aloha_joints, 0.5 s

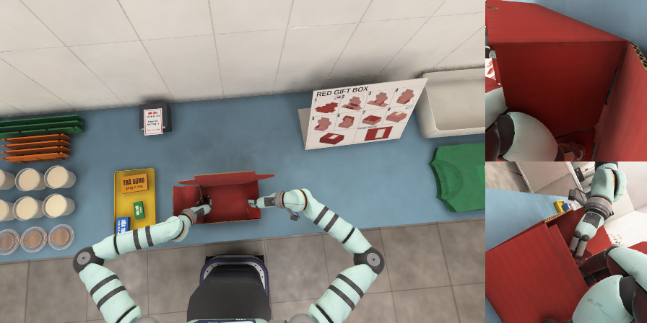R joints 73 68 -68 102 -60 45 86, 517 -115 853, 23 33 -91, -17 94 30, 29, tips 13 20 104, 18 61 105, 4 62 105. L joints 73 64 -74 122 -161 49 165, 529 103 826, 66 12 -74, -10 99 6, 0, tips 13 -34 104, 17 -44 105, 2 -43 106. Torso joints 166. Base. Camera 429 -63 1990, 21 0 -98, -2 -100 0
[1.272, 1.110, -1.286, 2.138, -2.806, 0.860, 2.879, 0.00, 0.013, -0.034, 0.104, 0.017, -0.044, 0.105, 0.002, -0.043, 0.106, 1.271, 1.190, -1.189, 1.778, -1.045, 0.783, 1.503, 0.36, 0.013, 0.020, 0.104, 0.018, 0.061, 0.105, 0.004, 0.062, 0.105, 0.166, 0.000, 0.000, 0.000]

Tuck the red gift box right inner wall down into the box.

[1.268, 1.106, -1.287, 2.131, -2.812, 0.860, 2.879, 0.00, 0.017, -0.061, 0.089, 0.016, -0.028, 0.097, 0.005, -0.029, 0.097, 1.422, 1.231, -1.406, 1.879, -1.290, 0.580, 1.841, 0.07, 0.014, 0.030, 0.102, 0.017, 0.053, 0.104, 0.004, 0.057, 0.105, 0.166, 0.000, 0.000, 0.000]
